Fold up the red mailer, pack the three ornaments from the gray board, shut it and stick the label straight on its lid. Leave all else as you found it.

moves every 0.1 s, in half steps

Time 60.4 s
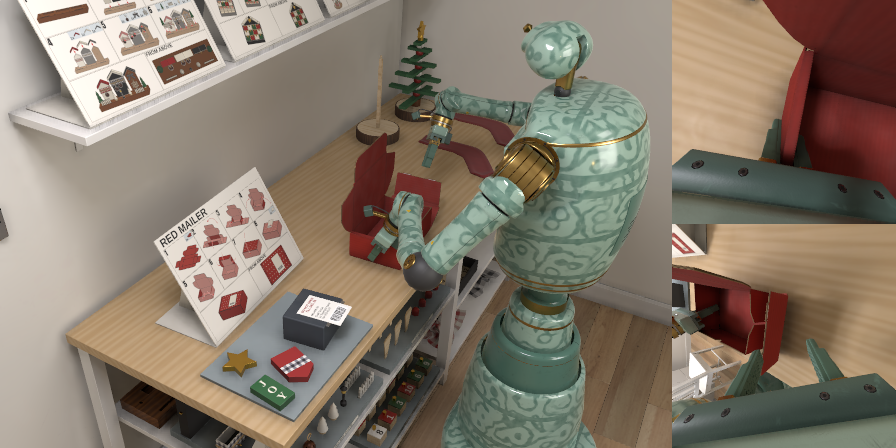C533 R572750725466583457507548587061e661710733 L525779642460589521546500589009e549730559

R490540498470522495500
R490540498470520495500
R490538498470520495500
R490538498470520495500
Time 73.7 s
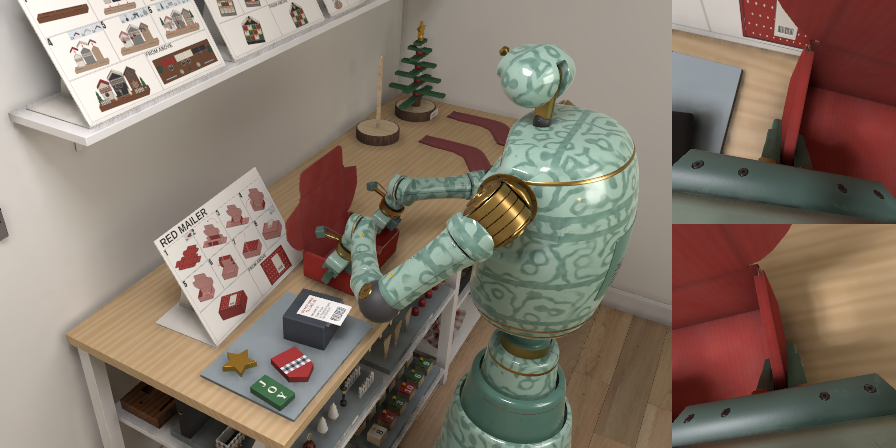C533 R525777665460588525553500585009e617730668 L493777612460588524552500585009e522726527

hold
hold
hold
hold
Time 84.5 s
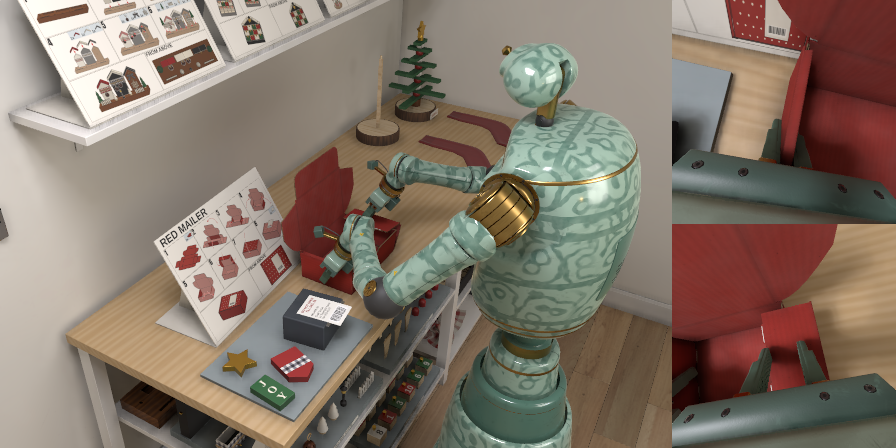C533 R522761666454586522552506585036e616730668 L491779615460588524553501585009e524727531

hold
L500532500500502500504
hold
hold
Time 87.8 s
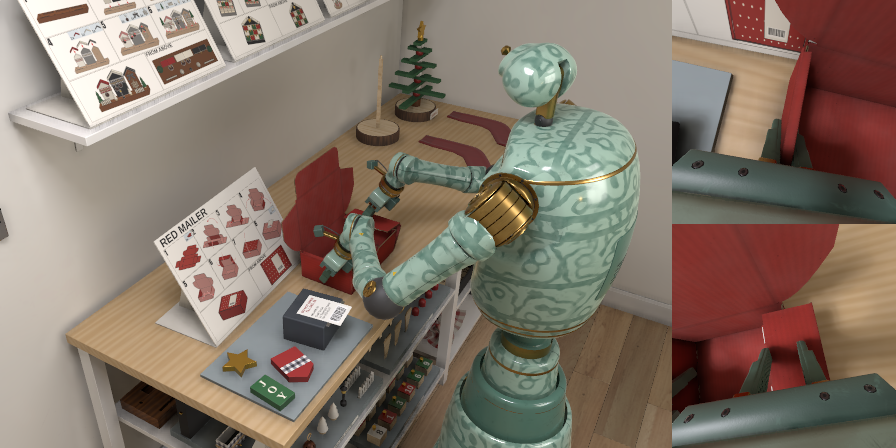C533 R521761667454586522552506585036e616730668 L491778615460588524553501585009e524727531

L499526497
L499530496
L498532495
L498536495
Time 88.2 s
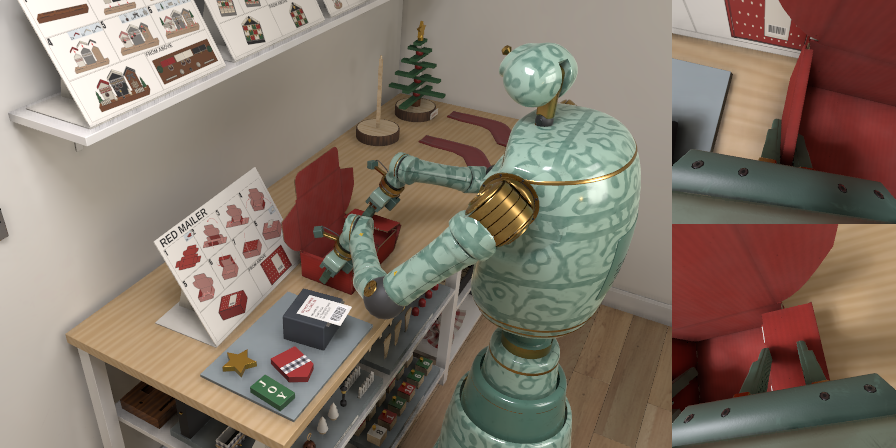C533 R522761667454586522552506585036e616730668 L491779615461589524553500585009e524727531

L498536495
L498536495
L497536497
L496502501500500500500
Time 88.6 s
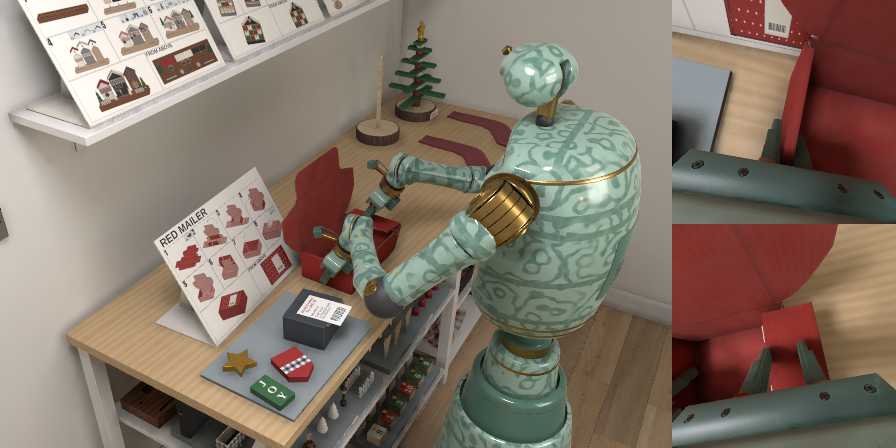C533 R522761666454586522552506585036e616730668 L492779615462590523553501585009e524727532

hold
hold
hold
hold
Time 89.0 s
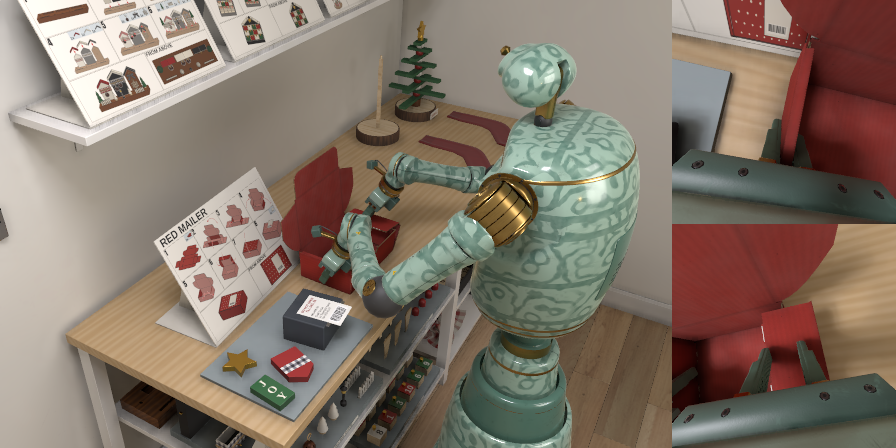C533 R521761667454586522552506585036e616730668 L491779615463590523553500585009e524727532

L499502497501500509500
L499500496499500515504
L498500495495502515500
L499504496493502512500
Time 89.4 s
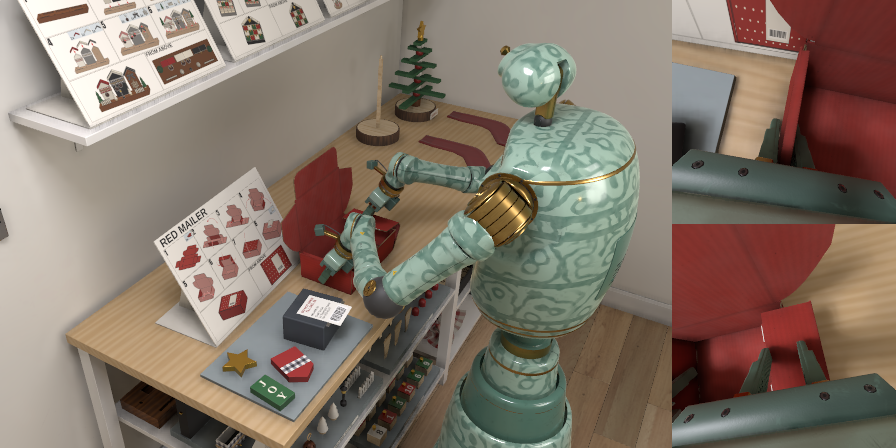C533 R521761667454586522552506585036e616730668 L491778615457588521553506584014e525727532

L499506497495500509500
L501508498498498506496
L501512498
L499518497
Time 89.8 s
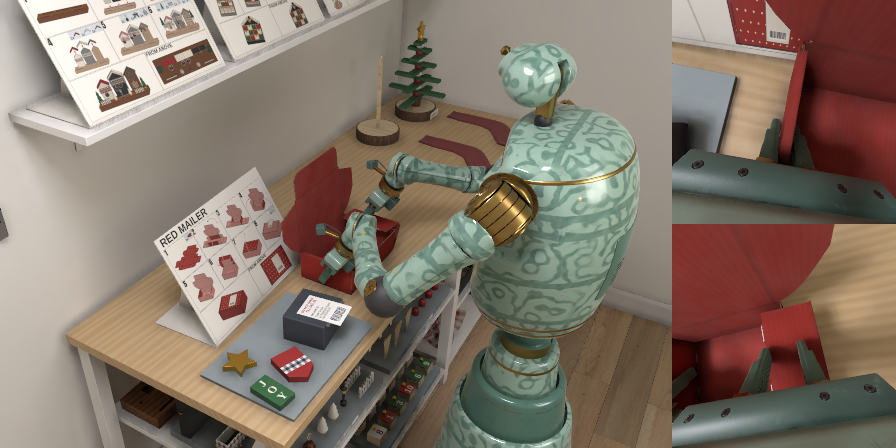C533 R521761667454586522552506585036e616730668 L491778615456588520553507585012e525727533

L499524497499500504500
L499528497
L499532496
L498536495
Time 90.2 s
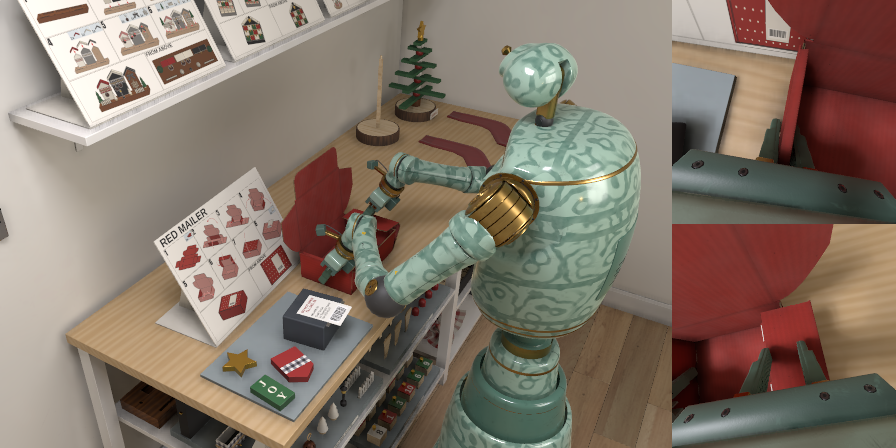C533 R521761667454586522552506585036e616730668 L491779615456588520553507585013e525727533

L498538495
L498538495
L497502501500500500500
hold
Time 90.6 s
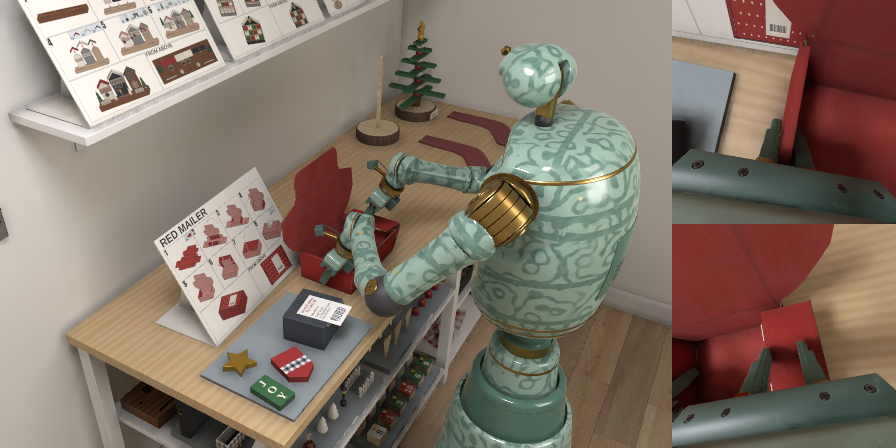C533 R521761666454586522552506585036e616730668 L491779615460589519553506585012e525727533

hold
hold
hold
L501502498507500505505
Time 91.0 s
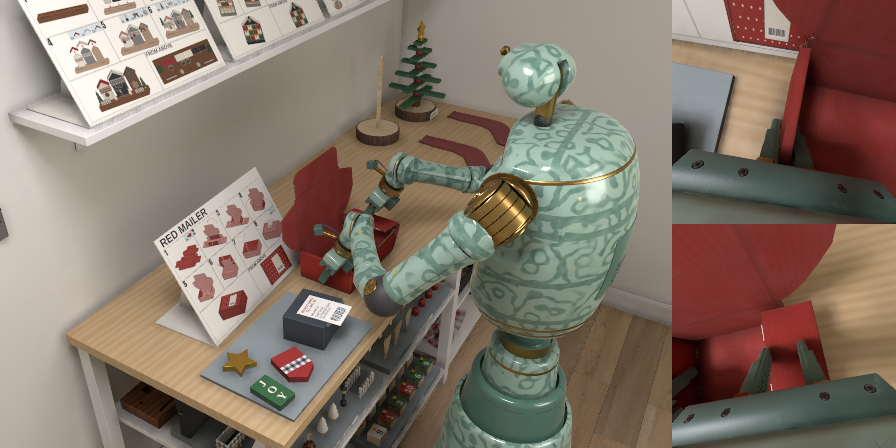C533 R521761667454586522552506585036e616730668 L491779615459589520553505585011e525727533

L503500499512500502500
hold
hold
hold
L501510498
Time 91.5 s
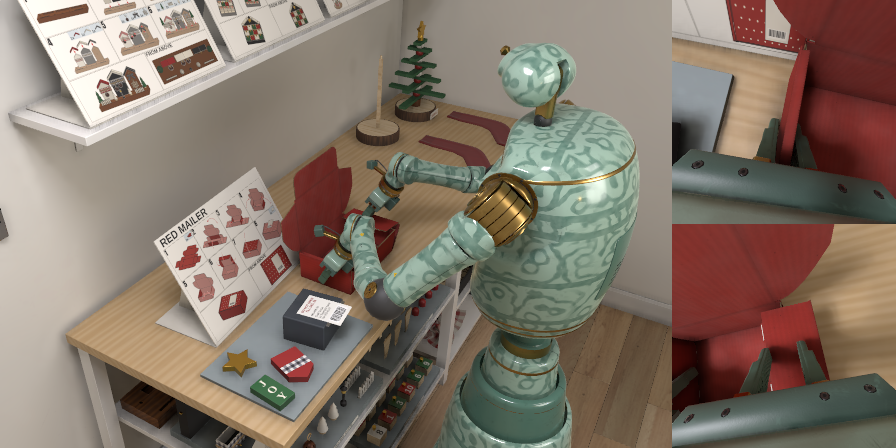C533 R521761667454586522552506585036e616730668 L491778615459588524553502585017e525728531

L501516498
L501522498
L501526498
L501528498
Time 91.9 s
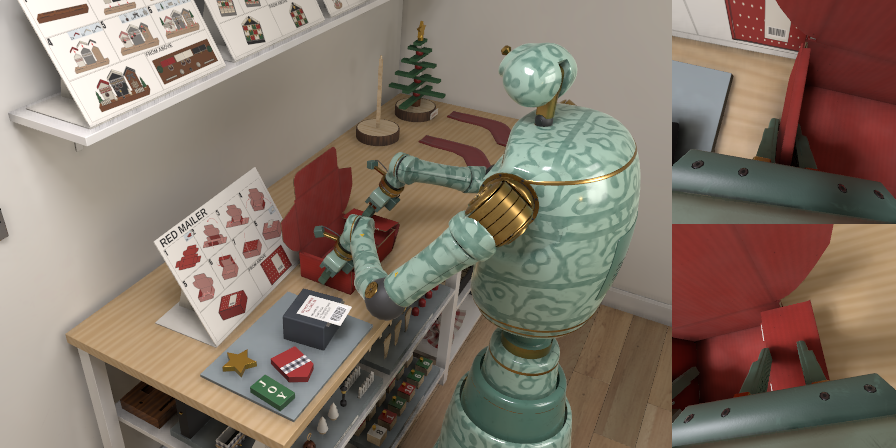C533 R521761667454586522552506585036e616730668 L491779615459588524553501585017e525728531

L501530498
L499532497
L499532497502500505500
hold
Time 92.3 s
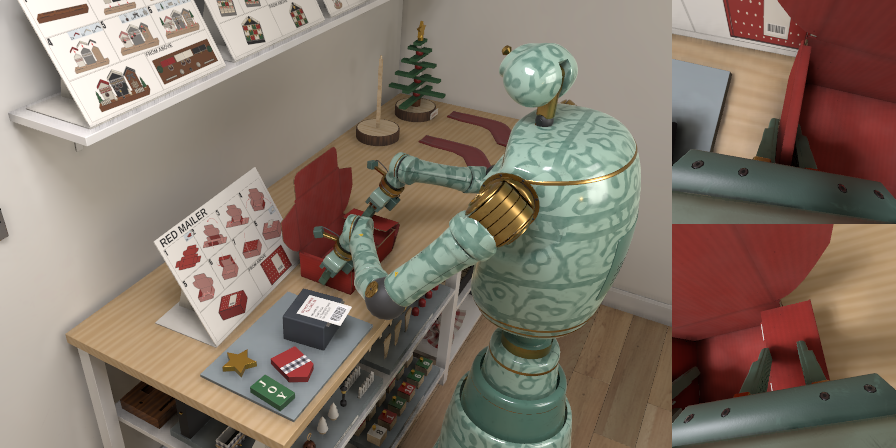C533 R522761666454586522552506585036e616730668 L491779615460589524553501585017e525728532

hold
L497518497502500507505
L497506497503500510509
L495494496500500517500
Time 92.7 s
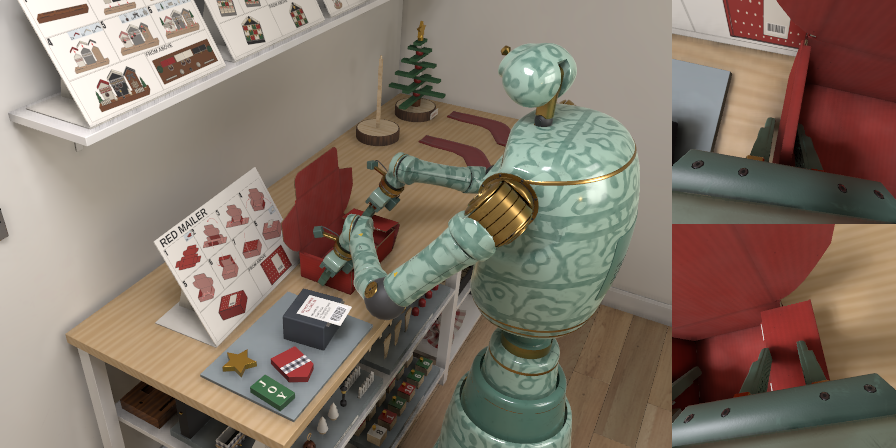C533 R521761667454586522552506585036e616730668 L491779615460589524553501585026e525728531

L496486494494500523500
L498490493490500526500
L499498496491502524500
L501508498495502515500
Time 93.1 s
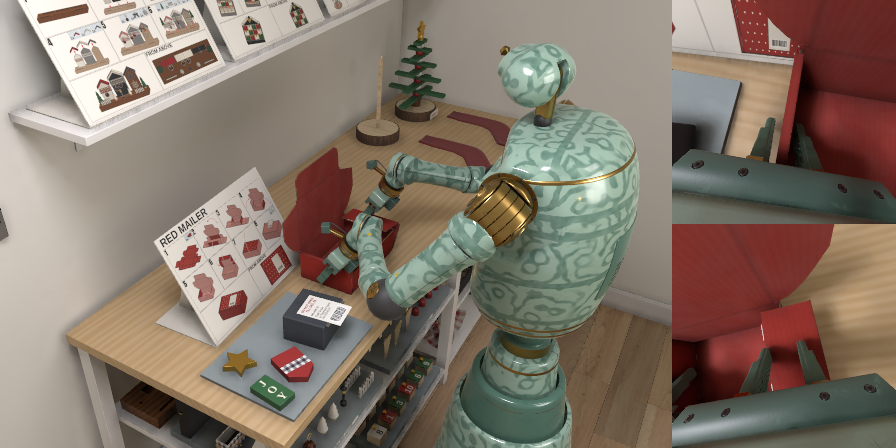C533 R521761667454586522552506585036e616730668 L490777614447583518552515584026e527729533

L501518498e499498502
L501524498
L501530498
L501532498
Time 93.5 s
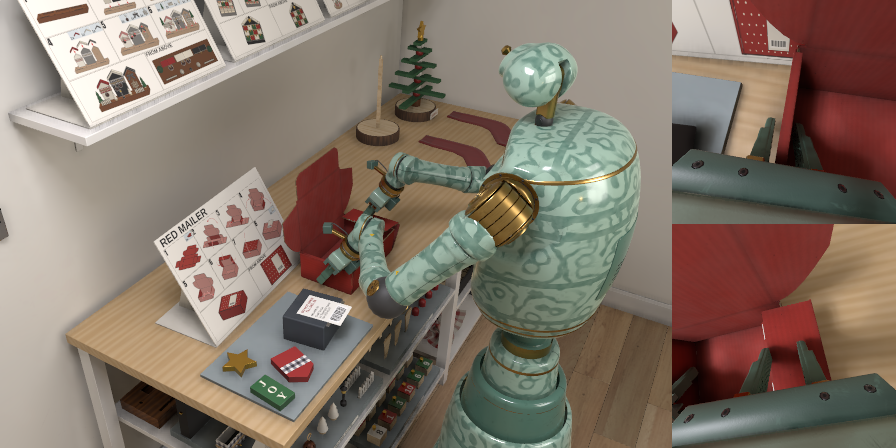C533 R521761666454586522552506585036e616730668 L490778614446583518553516583026e526728533

L501532498
L501532498
hold
L499532497
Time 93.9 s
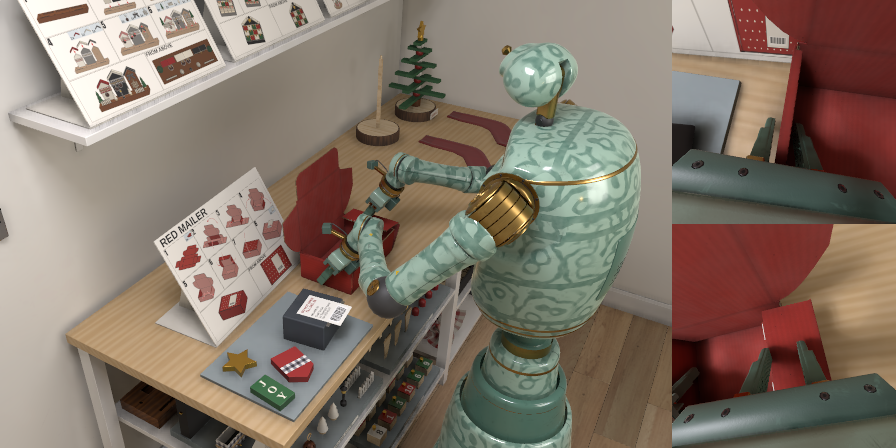C533 R521761666454586522552506585036e616730667 L490778614448584517553516583026e526728533

hold
hold
R499482502500500500497 L498524499
R503460503 L498514499
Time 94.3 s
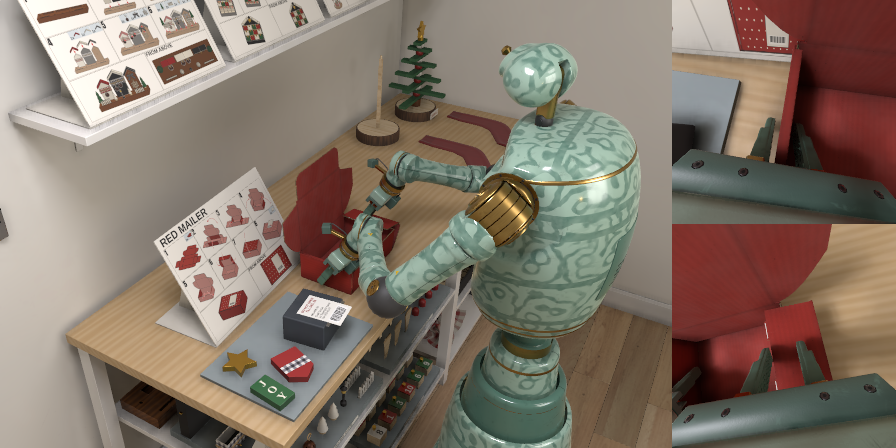C533 R522758667454586522552506585033e616730668 L491778614449584517554516583026e526728534

R511444506498500499500 L500506500508498503500
R518444509494498500504 L499502502513496494494
R520462516483496500500 L501502504515496488500
R517488523473496503505 L501506504514498486483
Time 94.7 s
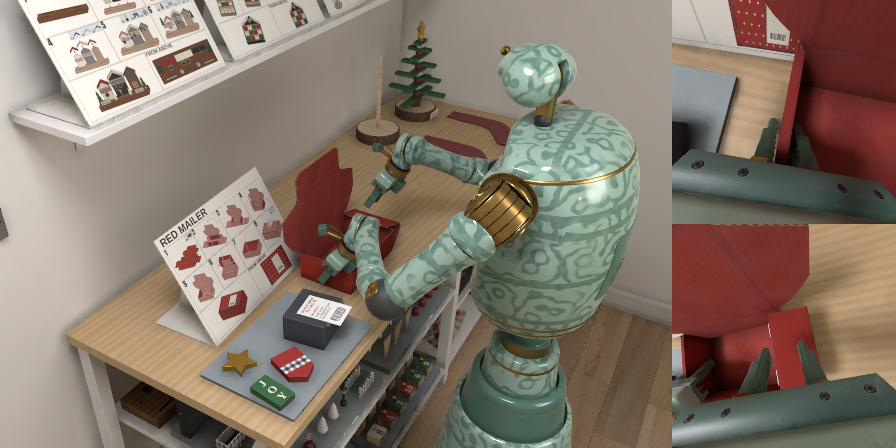C533 R525749669453587514550514585042e617728671 L491778615455586522553505585011e526728532

R516502527467496503500 L501510504509500488500
R515506529465494502504 L498514499
R515508529465494502500 L498516499
R515508529464494504505 L498518499499500502497
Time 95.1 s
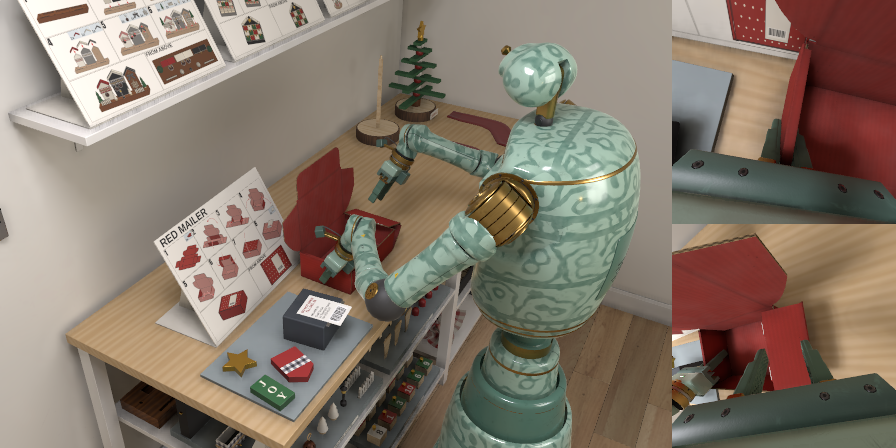C533 R529750675451586490546536581051e624726676 L491779615458587525553501585009e525728531

R513506528464494504500 L499518497499500502506
R512506530467494503504
R512506530467494503500
R514504531464494504505
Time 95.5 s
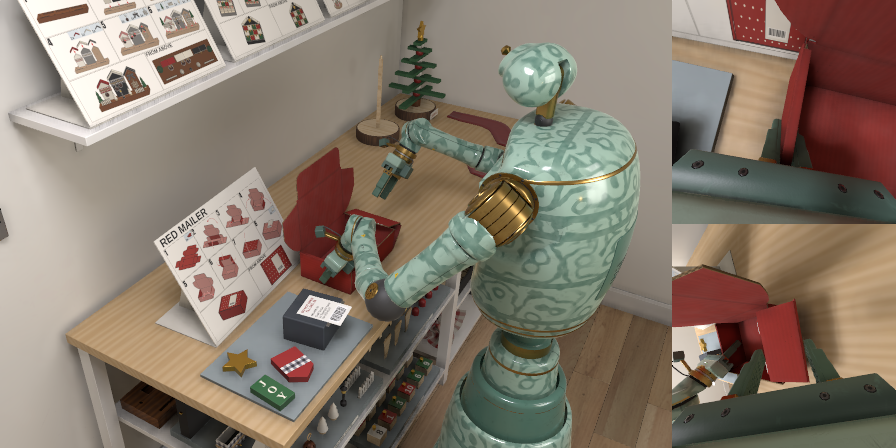C533 R532751681449579466541557571060e627724679 L491779615458587525553501585009e525728531

R513504528466494505500
R512504526471496502500
R507502515480498501500
R502500507491498501500
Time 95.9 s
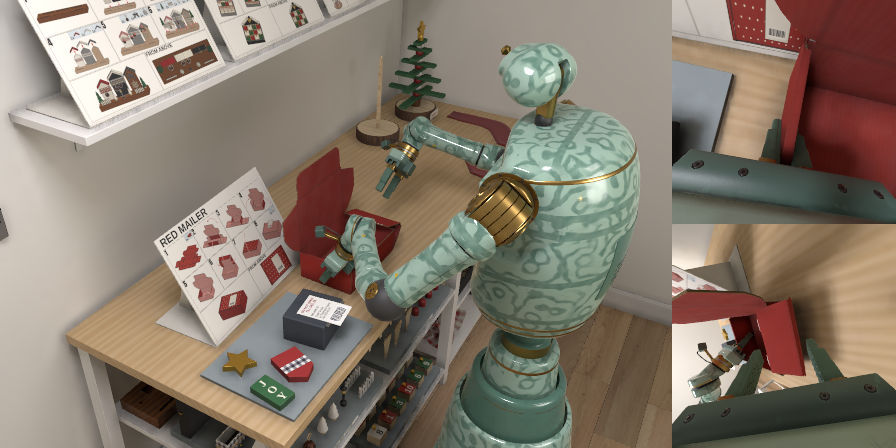C533 R535751686448570451538570560060e627723680 L491779615458587525553501585009e525728531

R499500502
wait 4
R497502501
hold
hold
hold
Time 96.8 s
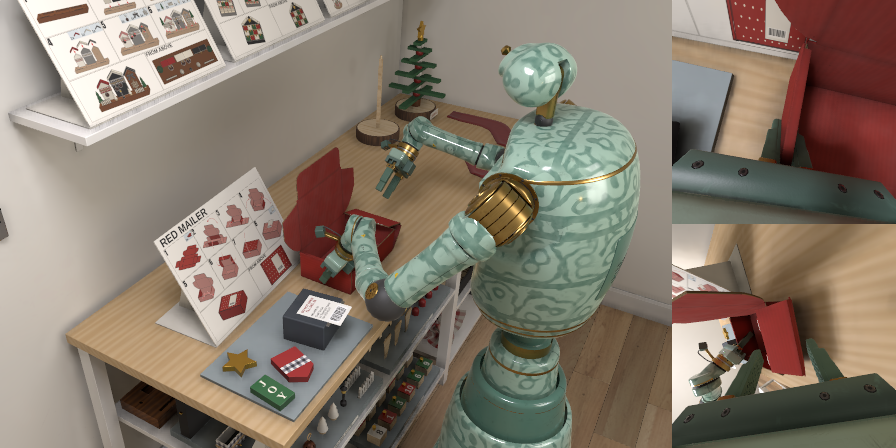C533 R535751686448570450537570560060e627722680 L491779615458587525553501585009e525728531

R495528496488498504500
R491556490478496507500
R488564485476496508500
R485554482480496508500
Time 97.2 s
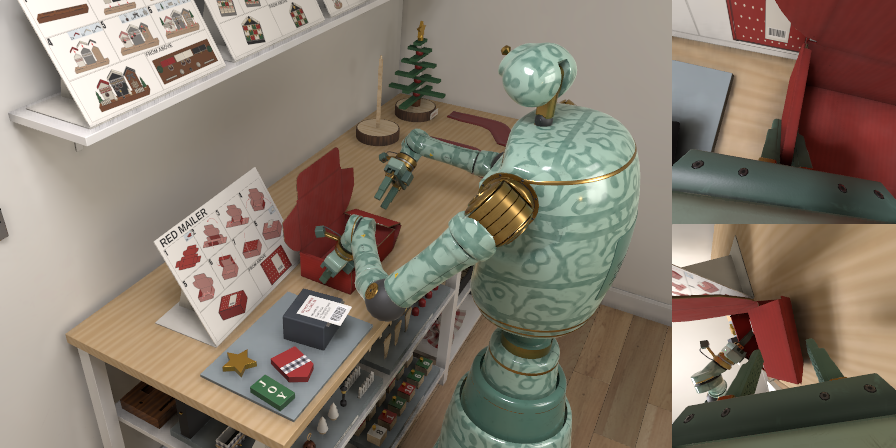C533 R533760684447561441533579552060e623725677 L491779615458587525553501585009e525728531

R481542472485496507500
R477528464487496506490
R477506464490498505500
R479488471490500505493
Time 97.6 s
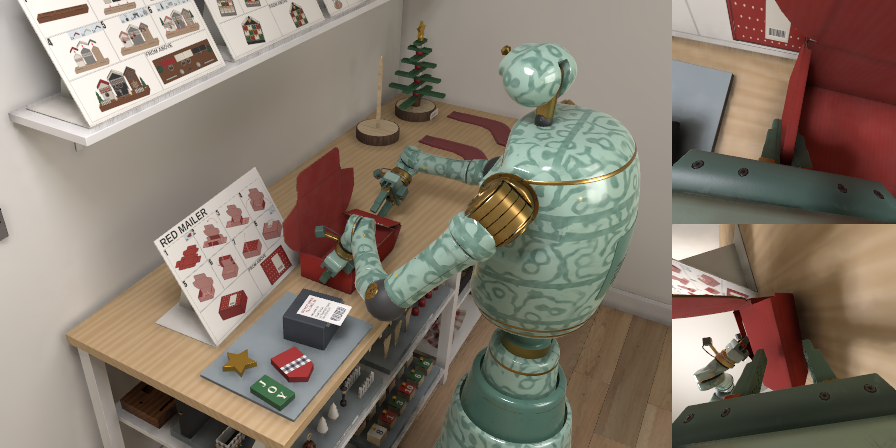C533 R529766677446551434527586544050e617727672 L491779615458587525553501585009e525728531

R482482474492504505500
R484484475493508508500
R482490472500512506500
R481494472508514503496
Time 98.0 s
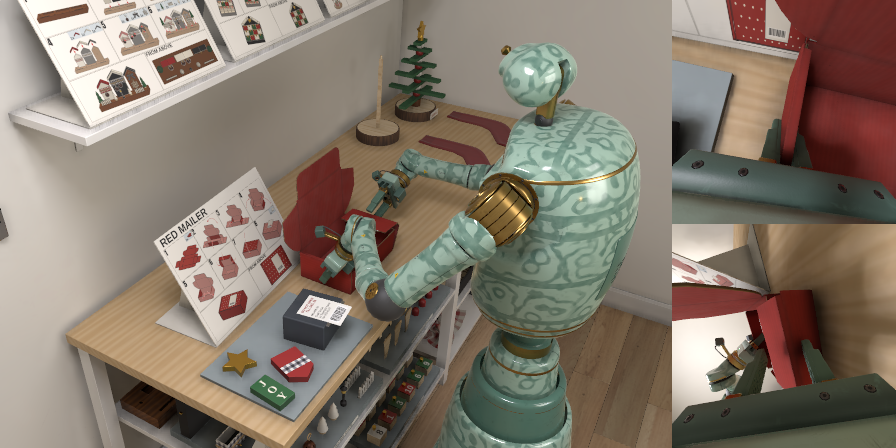C533 R525763672440546435525588540049e619730669 L491779615458587525553501585009e525728531

R482498472515514499500e522524474
R485500476520512497500
R488502485524510494500
R494506494526510492497
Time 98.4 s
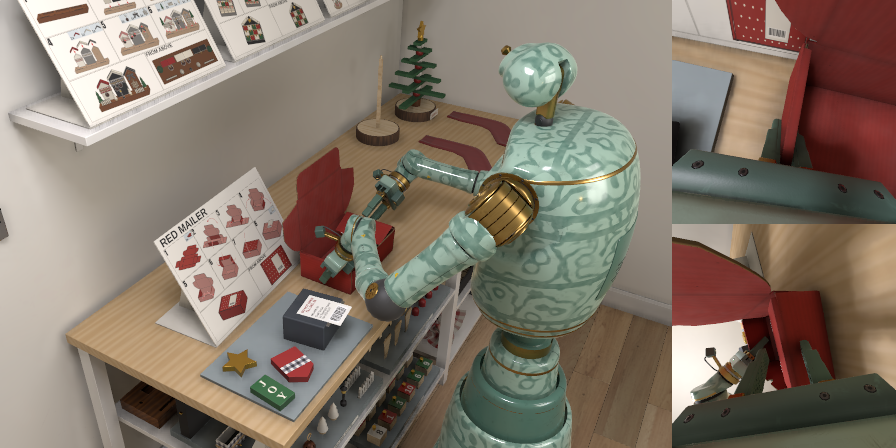C533 R523763667436556448531581549045e623734665 L491779615458587525553501585009e525728531

R497508497526508492500
R497506497526508492500
R495508496529508489500
R495510496532506488500
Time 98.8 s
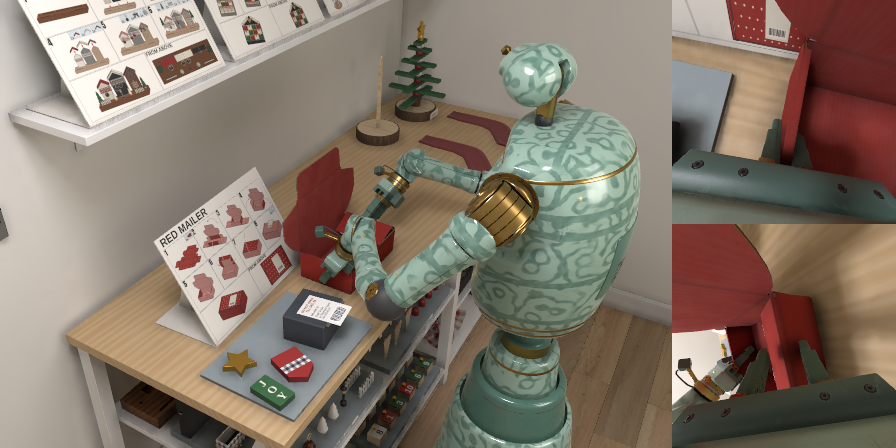C533 R522764666437570465539567563042e625734665 L491779615458587525553501585009e525728531

R496508499535506487500
R497510497536506488500
R495512496536504488500
R495514496536504488500
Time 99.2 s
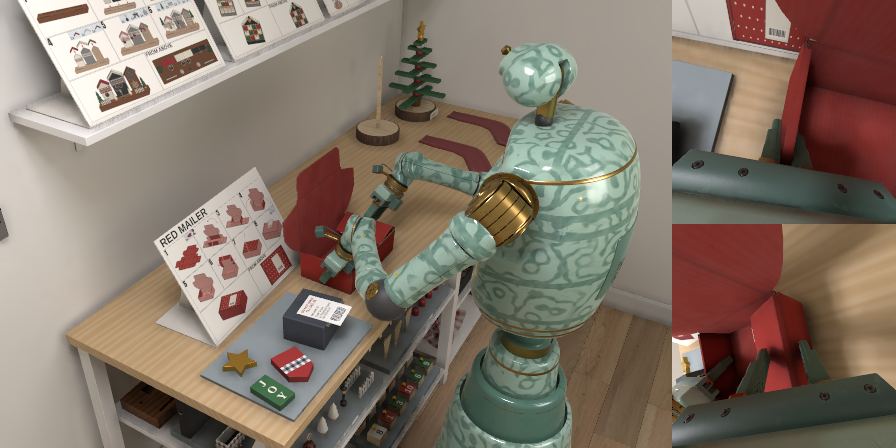C533 R522766666443581488547545576042e623735664 L491779615458587525553501585009e525728531

R497516497536504490500e481508476
R497518497534504489503
R497522497533502484500
R497524497533500480503 L498516499
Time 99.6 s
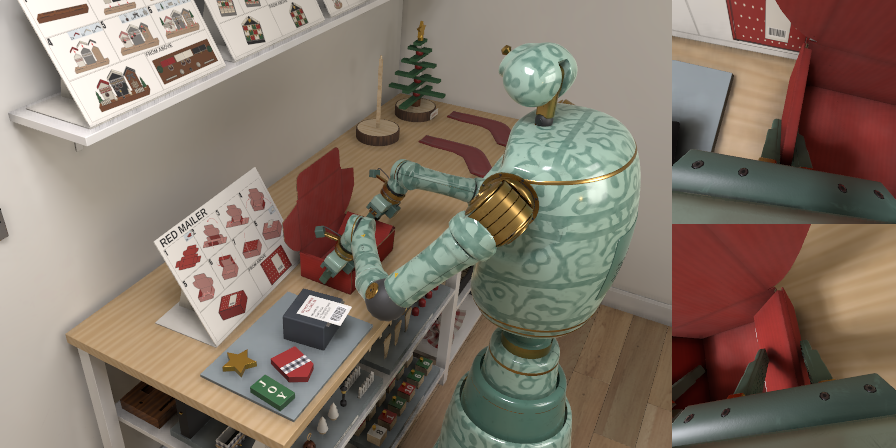C533 R521769665451586511552519583045e619736659 L491779615458587525553501585009e525728531

R497524497533500478500
R498522499533500478500
R501520504530500481500
R505518510528500482500
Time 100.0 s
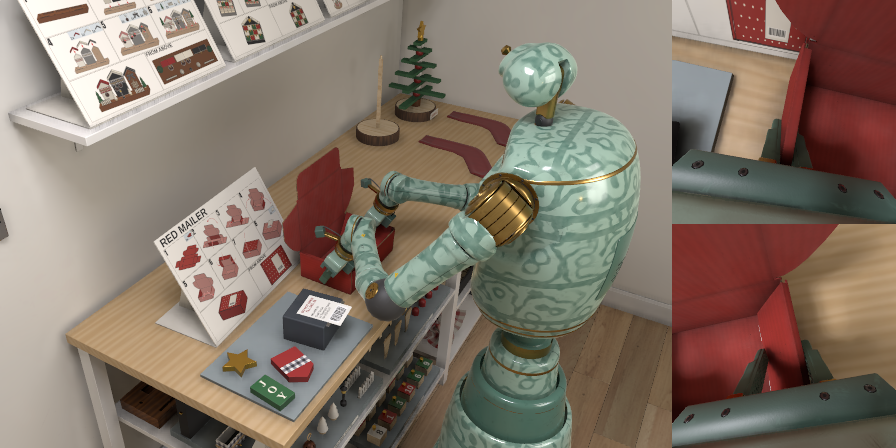C533 R521774665464588532553491584046e612736654 L491779615458587525553501585009e525728531

R506516513523500485500
R504510512517500489493
R505508510505500498500
R505508508494500504489
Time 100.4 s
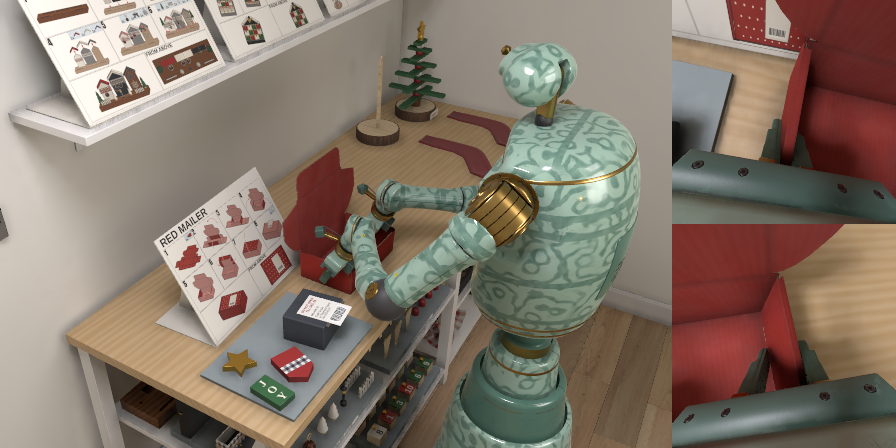C533 R522776667470586542552478582040e610735653 L491779615458587525553501585009e525728531

R504508506487500506500
R501508503484500509490
R499502504483500511500
R497500501483500511490
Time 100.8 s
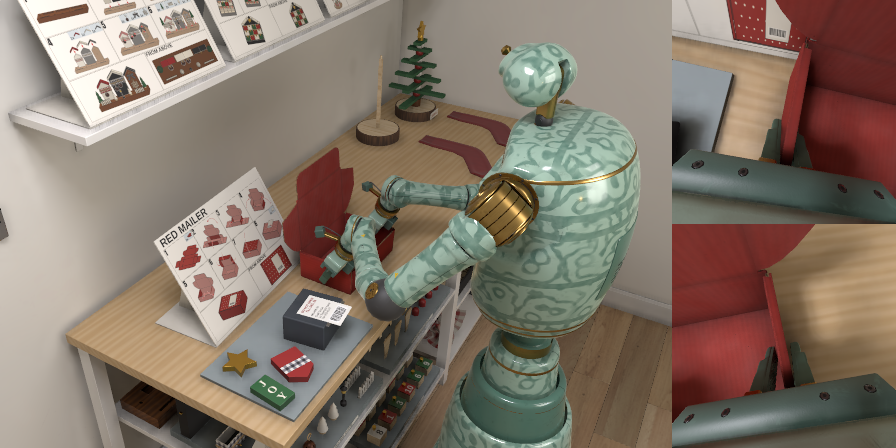C533 R523777668465588533553490584020e614736656 L491779615458587524553501585009e525728531

R497498501485500507492
R499498502490502505500
hold
R499500502499500502500
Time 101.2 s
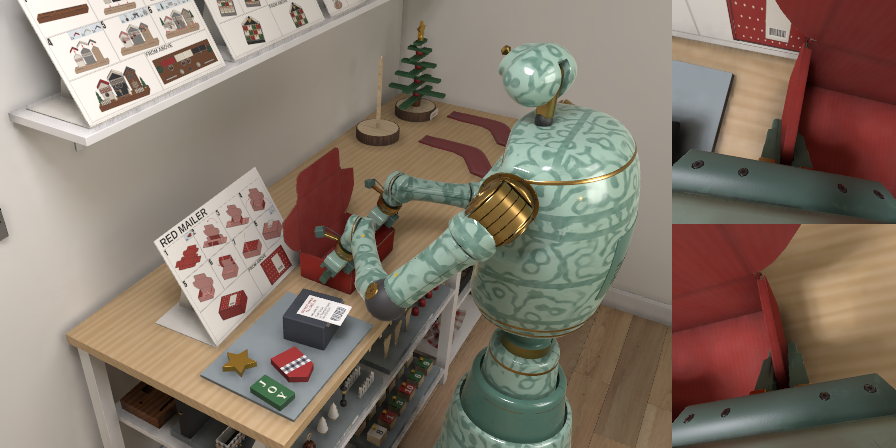C533 R523776668461588525554500584012e616736657 L491779615458588524553501585009e525728531

hold
R499500502500500500496
hold
hold
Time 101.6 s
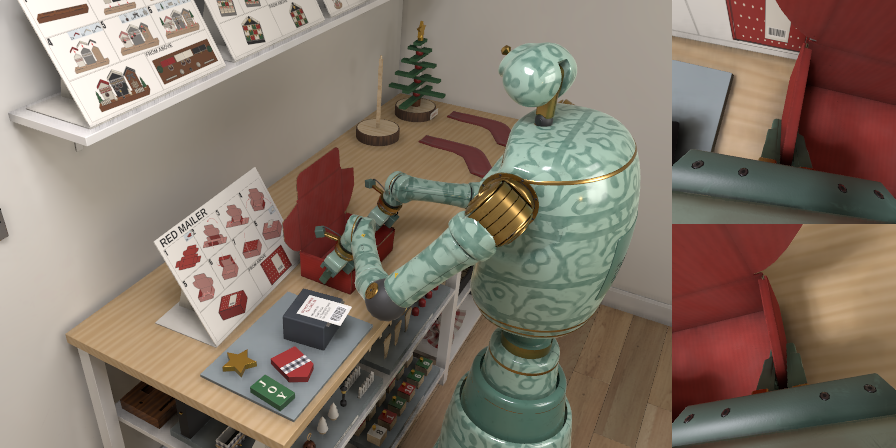C533 R523776668460588525553500585009e617736657 L491779615458588525553501585009e525728531

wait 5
R501502504505500498500 L499514497
R500502506510500495504 L499512497
R500504506516500497500e496498501
R501504504519500501500 L499510497
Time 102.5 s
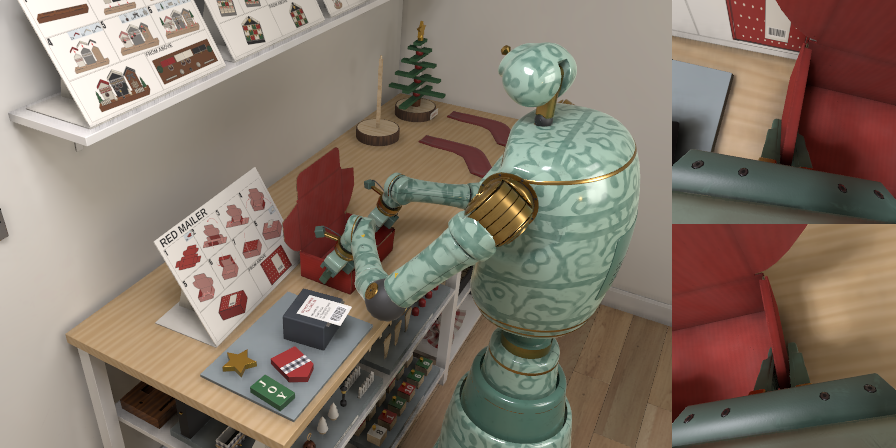C533 R523777668461587530553494585013e616736657 L491779615458588525553501585009e525728531

R502504505519500501500
R502506505517500500500
R503506503511500500500
R503508503
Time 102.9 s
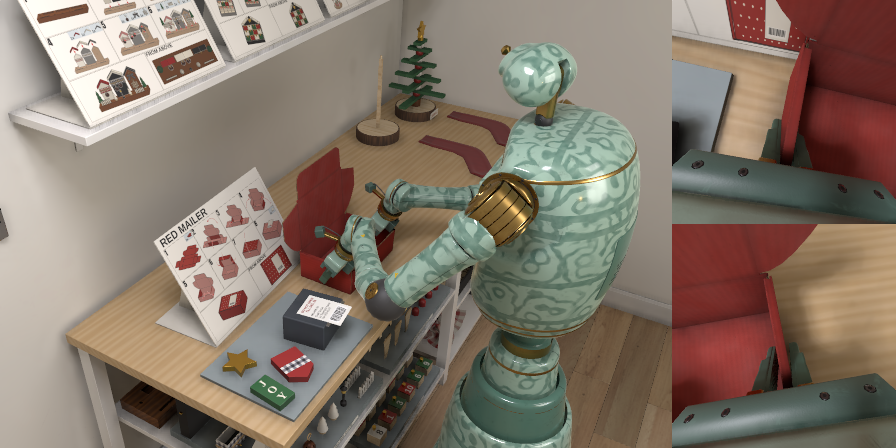C533 R523776669460583539552486584016e617736657 L491779615458588525553501585009e525728531

R503514503
R503520503505502498500
R503528503505502498509
R503532503
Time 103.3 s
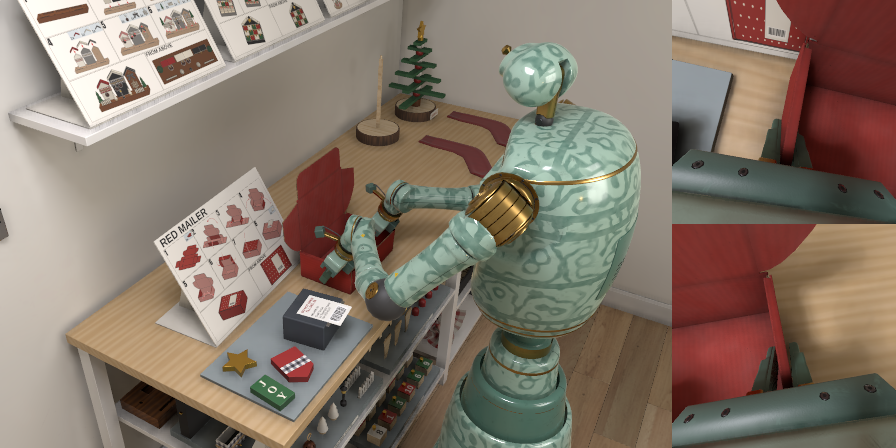C533 R523777669460583539553486584017e617736657 L491779615459588525553501585009e525728531

R503532503
R501534503
hold
R501532503
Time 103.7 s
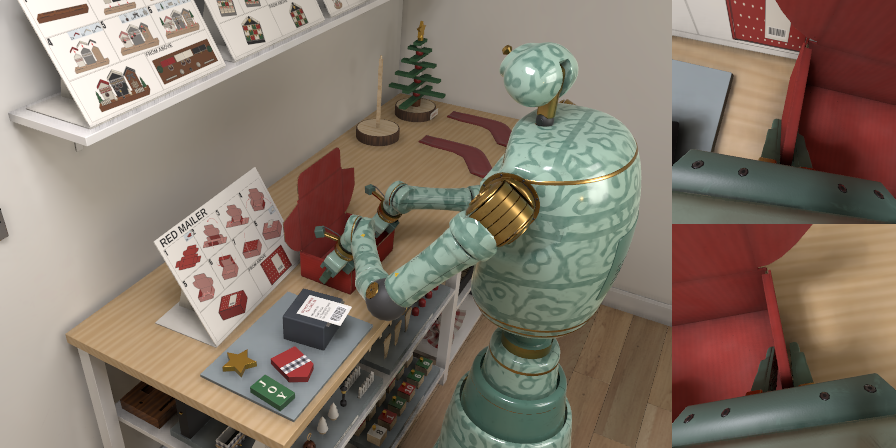C533 R524778669462584538552486584018e616736656 L491779615459588525553501585009e525728531

hold
hold
hold
hold
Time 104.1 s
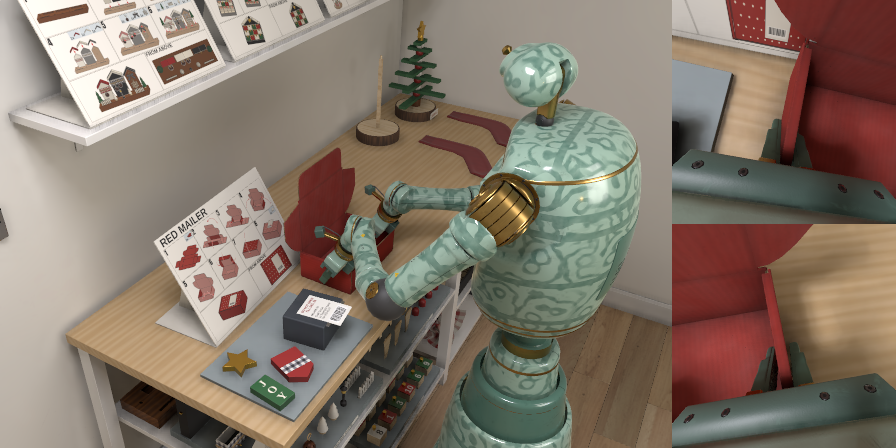C533 R524778669462584538552486584017e616736656 L491779615459588525553501585009e525728531

hold
R501530504506500502510 L498508499499500502518
R501530504506500502508
R499530504 L498506499
